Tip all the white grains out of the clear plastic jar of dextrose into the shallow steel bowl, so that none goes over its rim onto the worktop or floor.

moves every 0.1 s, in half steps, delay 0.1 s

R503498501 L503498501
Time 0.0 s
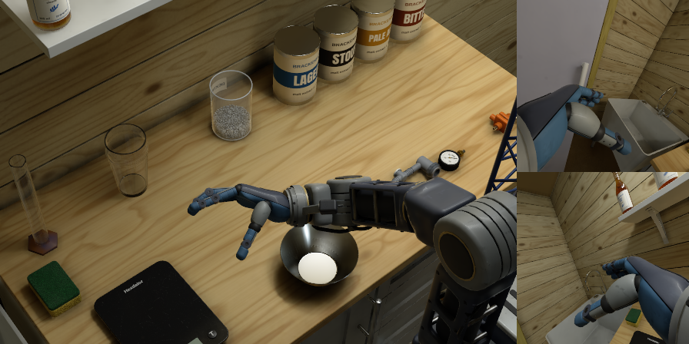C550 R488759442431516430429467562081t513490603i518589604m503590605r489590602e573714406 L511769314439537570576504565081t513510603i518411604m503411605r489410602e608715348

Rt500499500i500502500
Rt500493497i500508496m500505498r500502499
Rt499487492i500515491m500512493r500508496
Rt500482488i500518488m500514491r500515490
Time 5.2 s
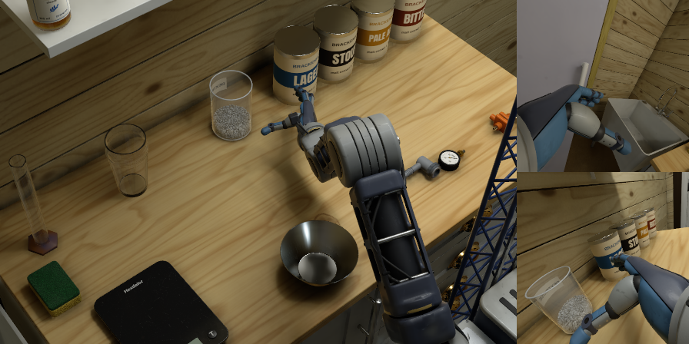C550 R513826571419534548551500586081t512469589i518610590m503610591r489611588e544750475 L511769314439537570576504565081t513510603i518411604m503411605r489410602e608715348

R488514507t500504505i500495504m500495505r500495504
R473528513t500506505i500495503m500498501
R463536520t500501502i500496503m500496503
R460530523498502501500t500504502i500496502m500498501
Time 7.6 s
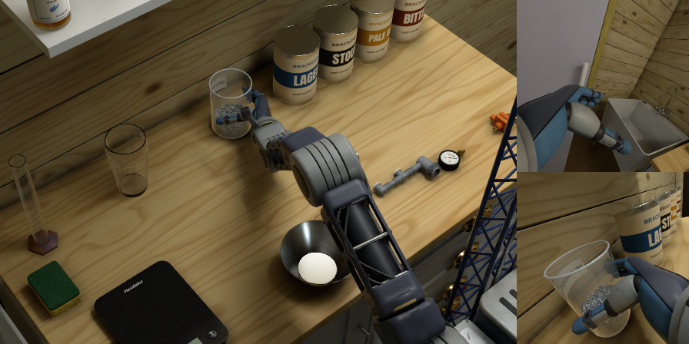C550 R489836584420534549552501585081t513481599i517590603m504590605r489592601e531769481 L511769314439537570576504565081t513510603i518411604m503411605r489410602e608715348

Ri500502499m500488500r500488500
Rt500504502i500504499m500502500r500499500
Rt500512506i500500501m500502501r500503500
Rt500519509i500491503m500499501
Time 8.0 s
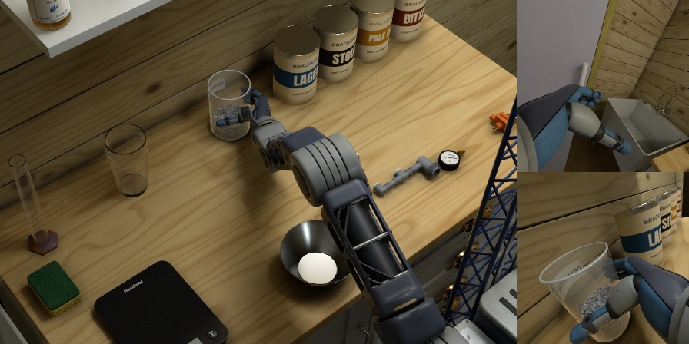C550 R489836584420534549552501585081t513478597i517588604m503584605r489583602e531769481 L511769314439537570576504565081t513510603i518411604m503411605r489410602e608715348

R503496501t500513506i500493502m500498501r500499500
R505484497t500510504i500493502m500494500
R508468493500498500500t500509503i500492502m500492500r500497500
R517450481500494500500t501510503i500491502
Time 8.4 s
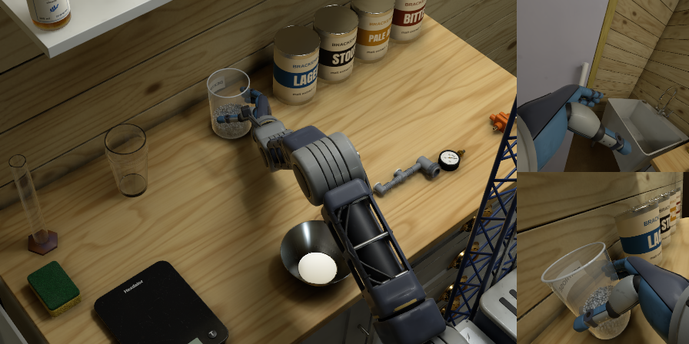C550 R490833583420534548552501586081t512485600i517584606m503583606r489583602e532766480 L511769314439537570576504565081t513510603i518411604m503411605r489410602e608715348

R530440464500488500500t502512504i500491502m500493500r500497501
R546440445502474499500r500496501
R557448432502462499500r500497500e588428483
R562458424505454492500r500498500e568440478
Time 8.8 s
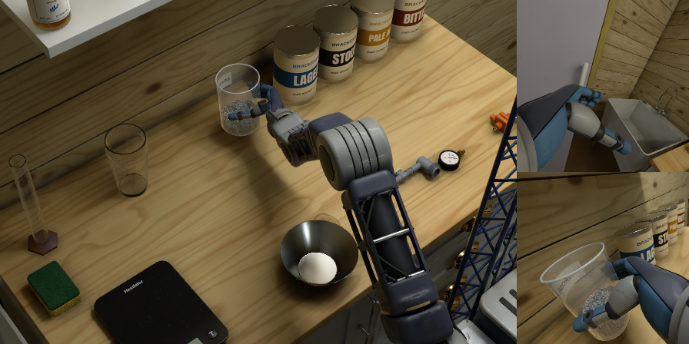C550 R499821572413535534536499593081t513485601i518584606m503582606r489582602e546751476 L511769314439537570576504565081t513510603i518411604m503411605r489410602e608715348

R560468421509450488500e539454475
R561478422513450483500m500493500r501497500e515468477
R559486426517452481500t499510502i499490502e502482483
R555490428519452482500t497509501m501492500r501496501e508488490
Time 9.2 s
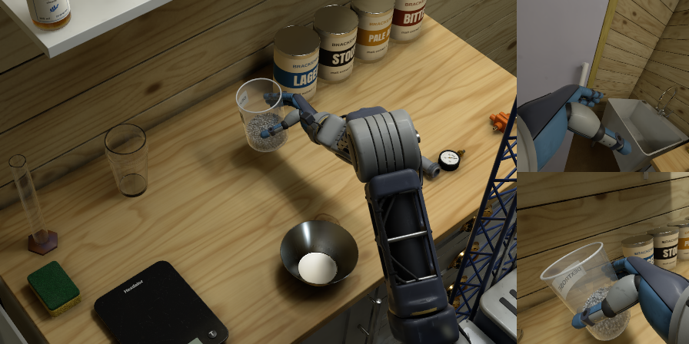C550 R511817554410544506501488599081t515487602i517585606m503583606r489582602e551743471 L511769314439537570576504565081t513510603i518411604m503411605r489410602e608715348

R553492429520454483500e511492496
R553496432526454485500e507498500
R551500433529454485500e511500503
R549504437529456485500t497507501i500489502e510502506
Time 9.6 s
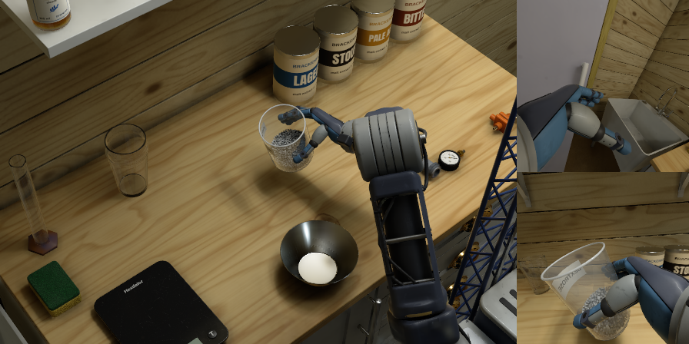C550 R520816541416554488470474592081t514488602i517584606m503583606r489582603e552742470 L511769314439537570576504565081t513510603i518411604m503411605r489410602e608715348

R548506439531460486500e499506505
R542510445532462488500e497508506
R536510451532466491500
R529508462528472493500
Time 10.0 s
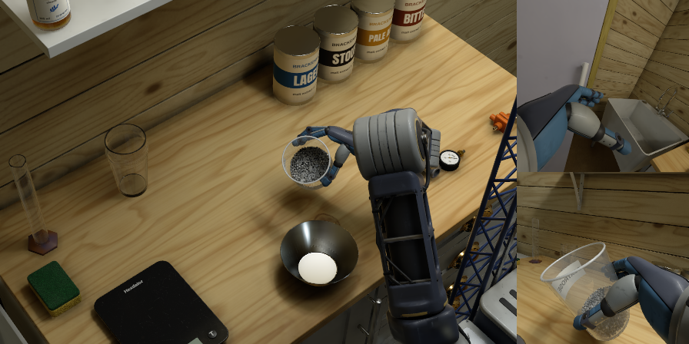C550 R531819526428567479441458568081t513487601i517583606m503582606r490582603e554743471 L511769314439537570576504565081t513510603i518411604m503411605r489410602e608715349

R524508470523480496500
R516508479517484497500
R511506487512490497500
R506502494506494499500
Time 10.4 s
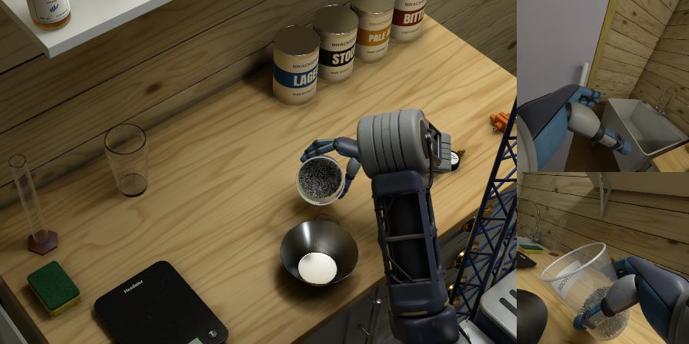C550 R534821521433571480432451554081t513487601i517583606m504582606r490581603e555743472 L511769314439537570576504565081t513510603i518411604m503411605r489410602e608715349

hold
hold
hold
hold
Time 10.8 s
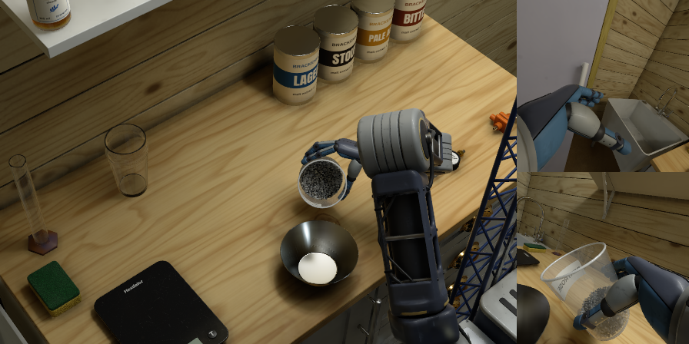C550 R535821521433572480431451553081t513487601i517583606m504582606r490581603e555743472 L511769314439537570576504565081t513510603i518411604m503411605r489410602e608715349

hold
hold
hold
hold
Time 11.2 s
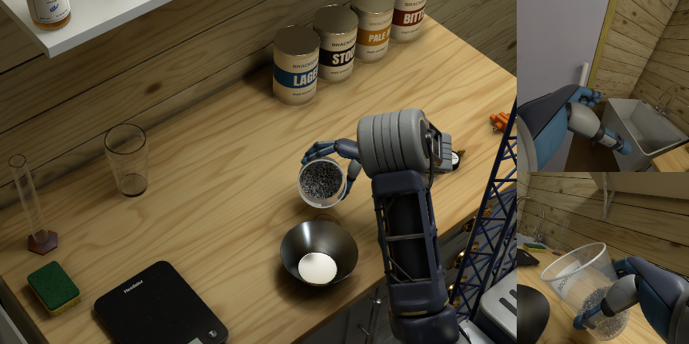C550 R535821521433572480431451553081t513487601i517583606m504582606r490581603e555743472 L511769314439537570576504565081t513510603i518411604m503411605r489410602e608715349

hold
Rt499507501i501491502r500497500
hold
hold
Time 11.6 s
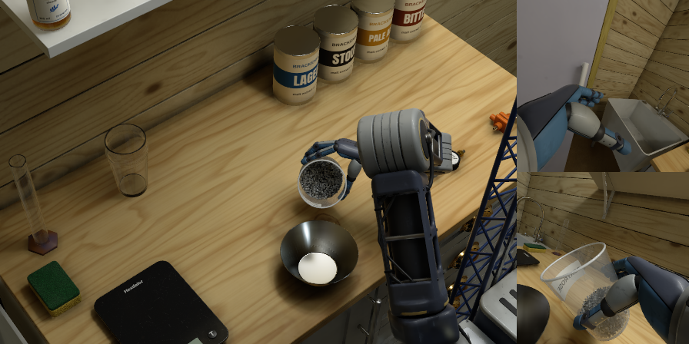C550 R535821521433572480431451553081t513486601i518583606m504582606r489581603e555743472 L511769314439537570576504565081t513510603i518411604m503411605r489410602e608715348

hold
hold
hold
hold
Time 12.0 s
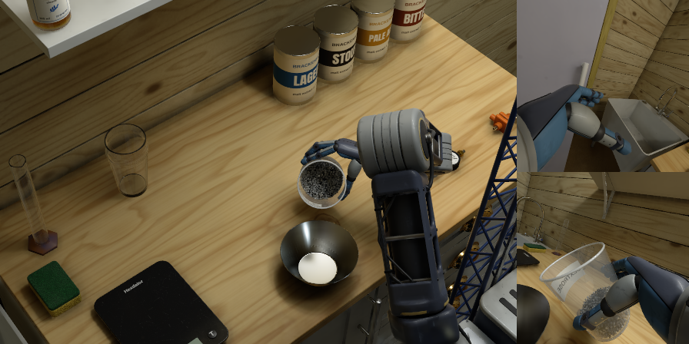C550 R535821521433572480431451553081t513486601i518583606m504582606r489581602e555743472 L511769314439537570576504565081t513510603i518411604m503411605r489410602e608715348

hold
hold
R501498497506498499500
R500498496515496498500
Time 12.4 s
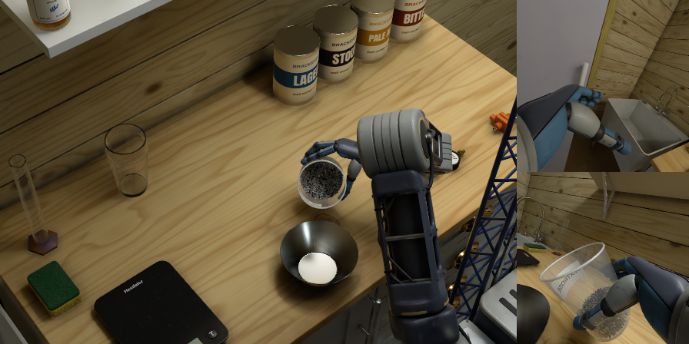C550 R534821521433572480431451553081t513486601i518583606m504582606r489581602e555743472 L511769314439537570576504565081t513510603i518411604m503411605r489410602e608715348

R499496494521494497500
R498496492526494496500
R496496486533492497500
R497494483539490496500
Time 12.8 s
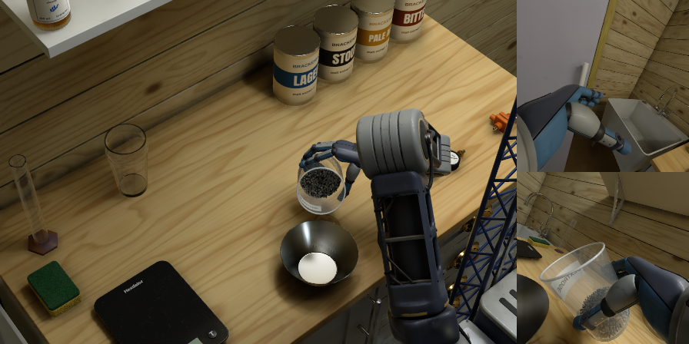C550 R533821519436577492427443538081t513486601i518583606m504582606r489581602e554741470 L511769314439537570576504565081t513510603i518411604m503411605r489410602e608715349

R497494479541488495500
R496494477544488495500
R493494476544488495500
R493494476543488493500
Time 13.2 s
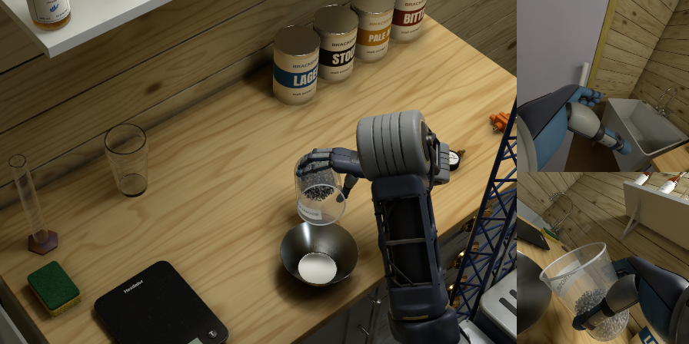C550 R532820515439579509423438516081t514486601i518583606m504581606r489581602e554739467 L511769314439537570576504565081t513510603i518411604m503411605r489410602e608715349

R495494475540488493500
R496496477535490493500
R495496480534490494500
R496496481529492494500
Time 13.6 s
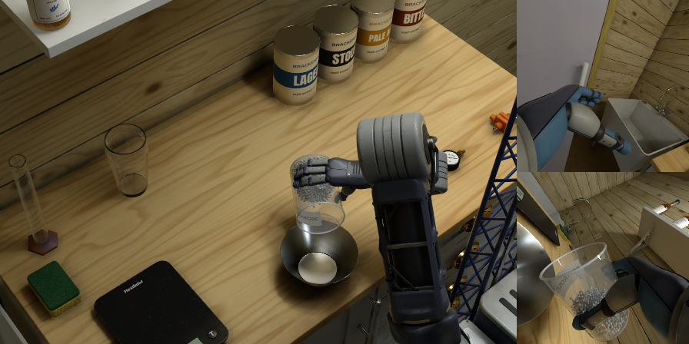C550 R531819510442576528419442489081t514486601i518583606m504581606r489581602e553734462 L511769314439537570576504565081t513510603i518411604m503411605r489410602e608715349

R498496485523494496500
R499496487520494498500
R500496488517494497500
R501496490515496498500
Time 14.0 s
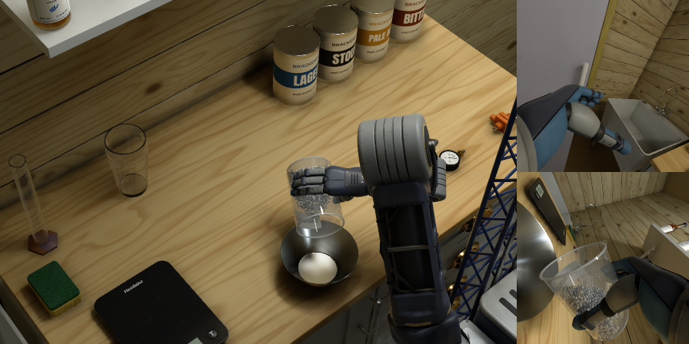C550 R530819507442572537419447477081t514486601i518583606m504581606r489581602e553733459 L511769314439537570576504565081t513510603i518411604m503411605r489410602e608715349

R500498493512498497500
R500498493511498498500
R500498493511496498500t499516504i499488502m500492499
R500498493511496498500t499519504
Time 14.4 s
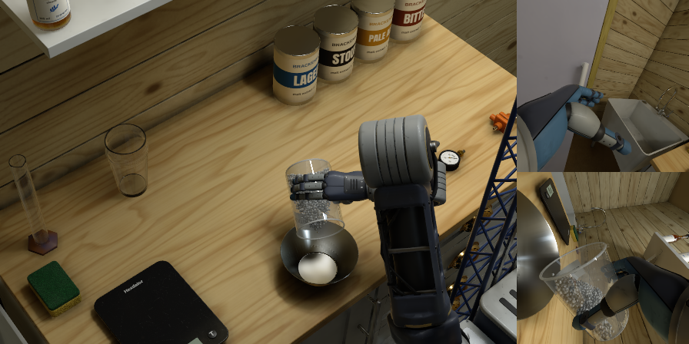C550 R530819506442570542418451470081t514486601i518583606m504581606r489581602e553732458 L511769314439537570576504565081t513510603i518411604m503411605r489410602e608715349

R500496493511498498500
R500496493511498498500
R500496493511496498500t498520503i500487501m500490499
R500496493511496498500
